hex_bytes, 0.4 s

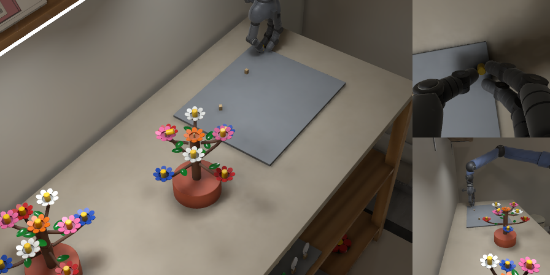R 145 1354 1761, 1 100 1, 77 -1 63, 6, tips 0 -16 177, 15 15 179, -15 11 178. Base. Camera 1390, -2 71 70, 100 3 0

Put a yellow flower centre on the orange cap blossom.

8017FF7DA800800800FFF8008387EB8007D77EC80080D7F4800800800
